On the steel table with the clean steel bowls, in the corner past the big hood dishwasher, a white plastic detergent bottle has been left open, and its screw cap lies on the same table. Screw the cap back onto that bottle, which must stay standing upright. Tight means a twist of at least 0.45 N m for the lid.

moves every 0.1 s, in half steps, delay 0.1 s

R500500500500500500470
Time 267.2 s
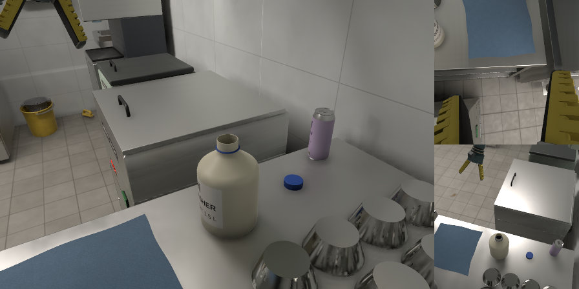C529 R421522392506585448424471443092e351502432

R513512495502496494500
R532530489505490486500
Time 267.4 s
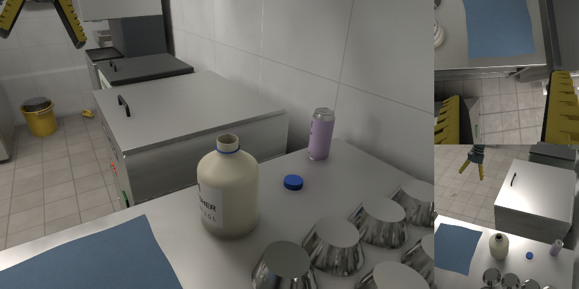C529 R423523392508586449424472442083e351502432

R549548483508486479500
R559556478507482473500
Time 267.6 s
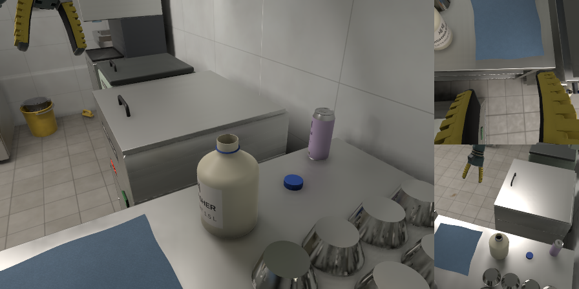C529 R428528390516586452425479437062e350503433

R565560477506482470500
R568562477503484468500
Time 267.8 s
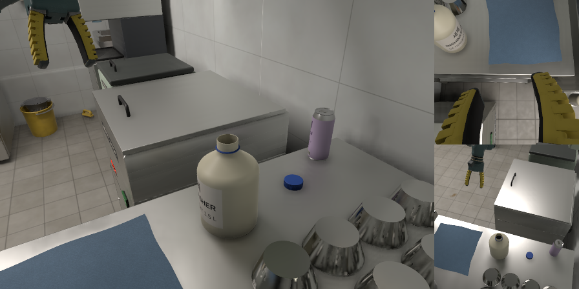C529 R434535387528585455428488432062e350505434

R569564475501484467500
R569566475500486466500
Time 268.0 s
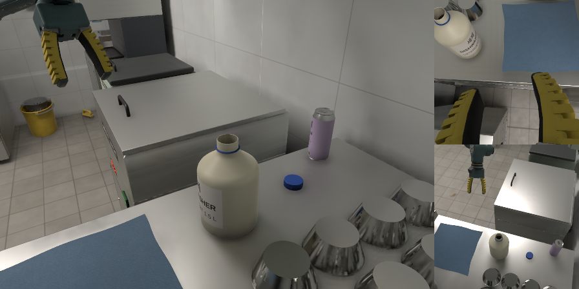C529 R442542385540581458431497428062e350507435

R570566474497488466500
R570566474494492467500
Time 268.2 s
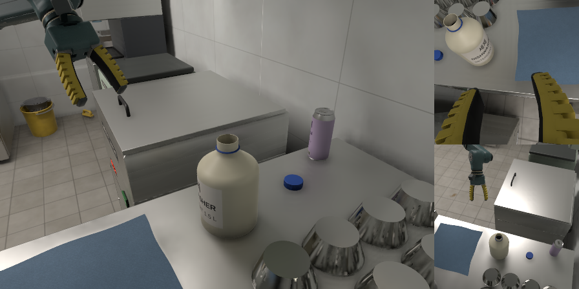C529 R449549382551576459434504425062e352509435

R565560477493494468500
R555552480494496474500
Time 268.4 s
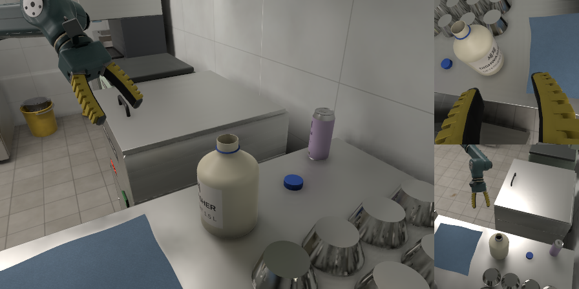C529 R456555379560569459436510424062e355511435

R536534487494498484500
R516514494
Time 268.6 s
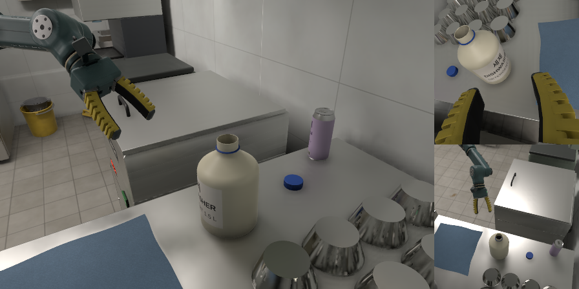C529 R461559377564564458437513423062e357513434

R503504500
hold
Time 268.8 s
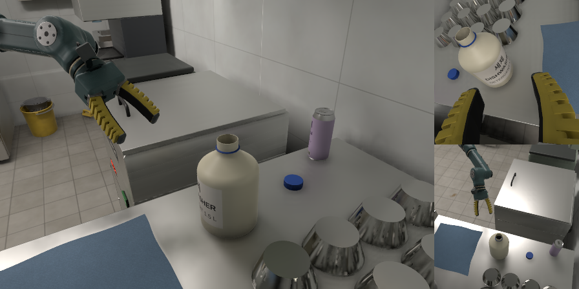C529 R461560377565563457437513423062e358513434

hold
B500503500
R500500500501500498500 B500512499
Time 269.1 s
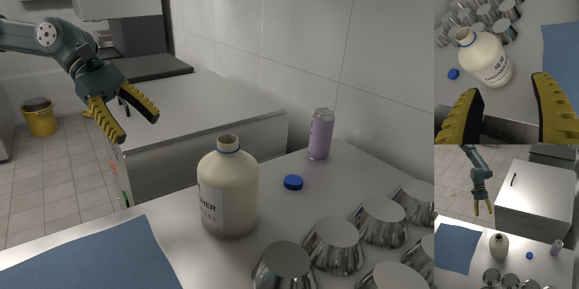C529 R461560377565563457437513423062e358513434

B500525498
B500538497
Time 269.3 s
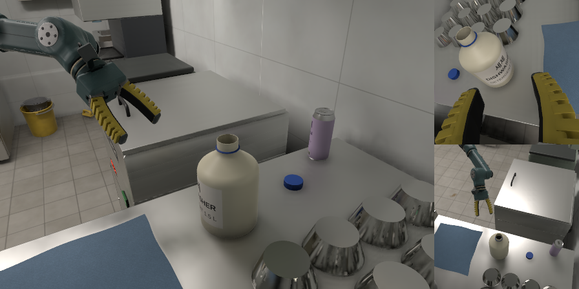C529 R464560378565563458437513423062e362513436

B499548497
B499556496
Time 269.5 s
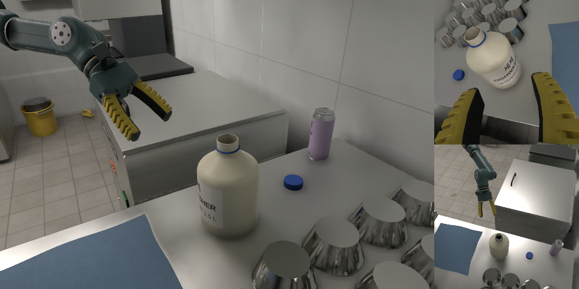C529 R471560382565563457437514424062e370513441

B499561495
B499565495
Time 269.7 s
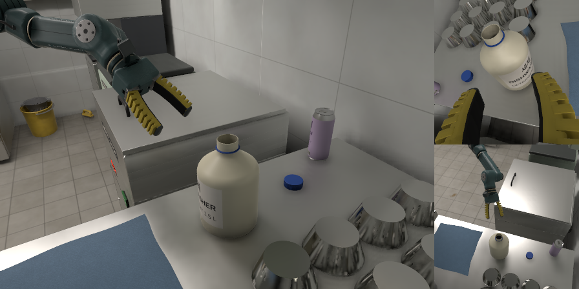C529 R482560387565563457437514424062e382513447

B499566495
B498564495
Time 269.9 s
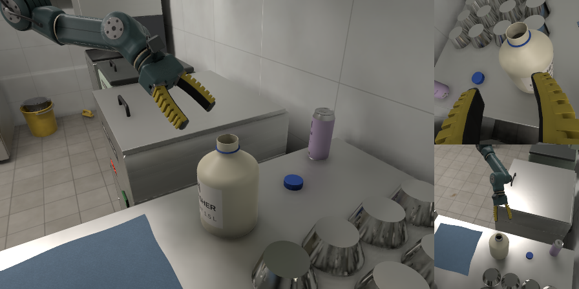C529 R491560392565563457436514424062e388513450

B498559495
B498553496
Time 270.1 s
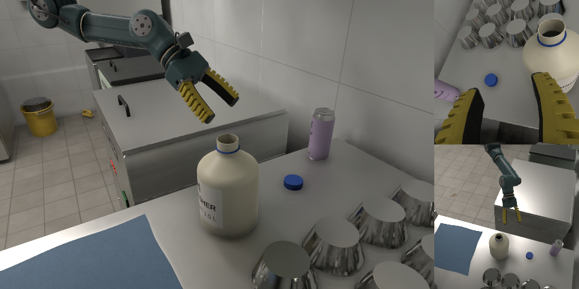C529 R503560398564563456436514425062e401513457

B498544497
B499534498
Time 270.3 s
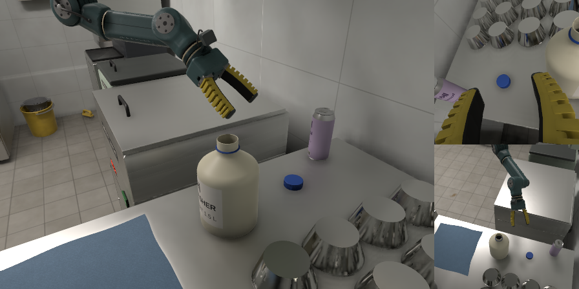C529 R515560404564563456435514425062e415513465

B499522498
hold
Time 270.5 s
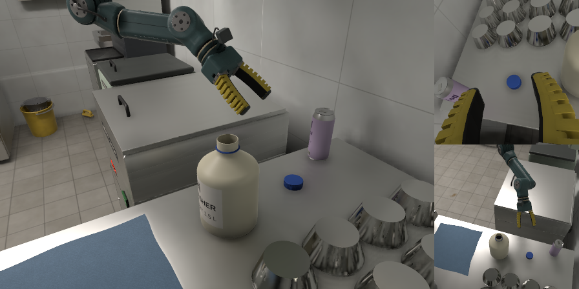C529 R520560406564563455435513425062e418513466

hold
hold
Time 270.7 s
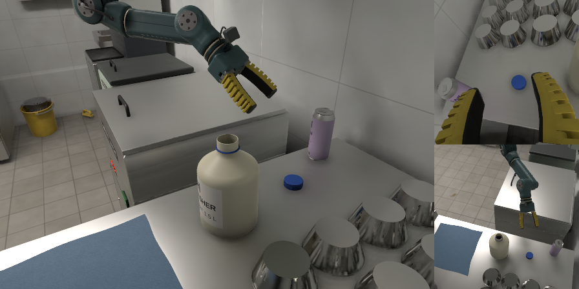C529 R522560407564563455434513426062e420513468

hold
hold
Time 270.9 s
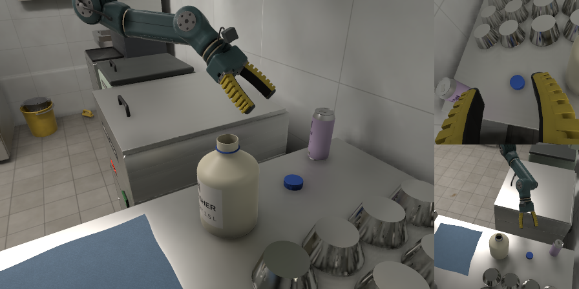C529 R522560407564563455435513426062e420513467

hold
R500504500
R500514500e500512500
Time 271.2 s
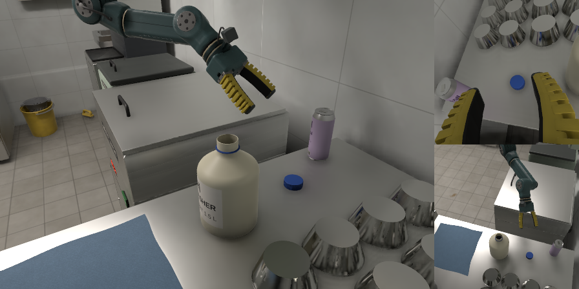C529 R522560407564563455435513426062e420513467

R500528500e500528500
R500540500e500540500
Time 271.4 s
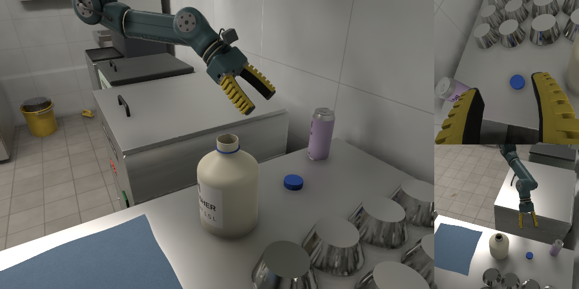C529 R522561407564563455435513426062e420514467

R500550500e500544500
R500550500e500544500
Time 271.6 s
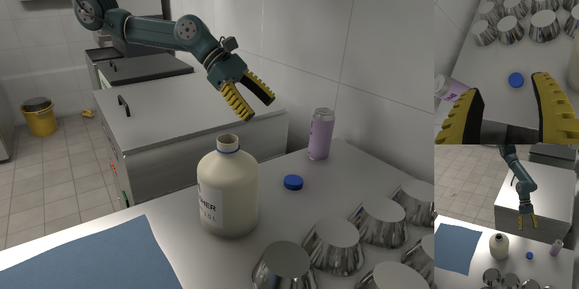C529 R522567407564563455435513426062e420520467

R500544500e500544500
R500542500e500544500
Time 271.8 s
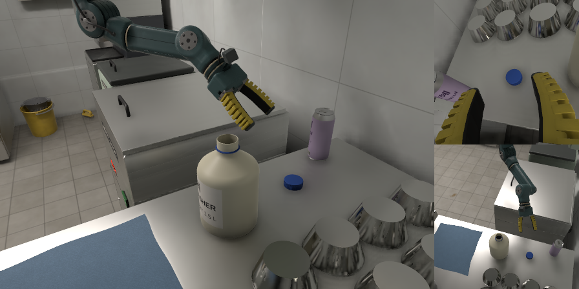C529 R522571407564563455435514426062e420523467

R500544500e500544500
R500544500e500544500
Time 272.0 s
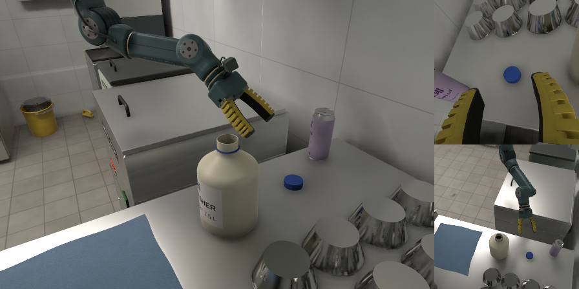C529 R522577407564563455435514426062e420530467

R500544500e500544500
R500542500e500542500
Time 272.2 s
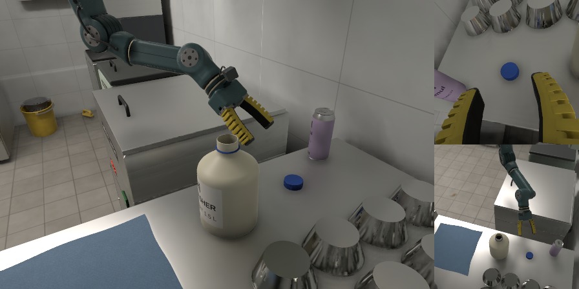C529 R522580407564563455435514426062e420532467

R500532500e497540500
R500516500e497528500
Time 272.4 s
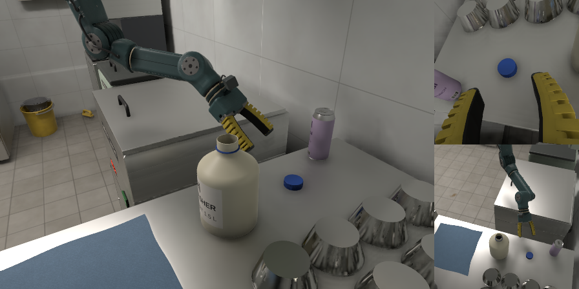C529 R522586407564563455435513426062e420539467

hold
R500500500
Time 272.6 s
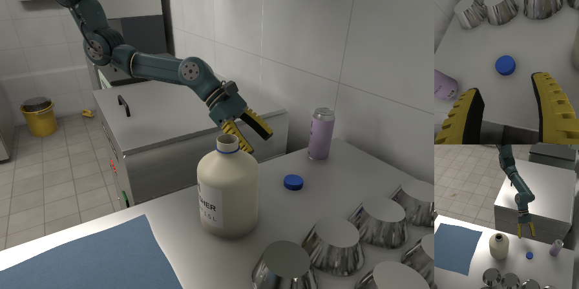C529 R522587407564563455435513426062e420540468

hold
hold
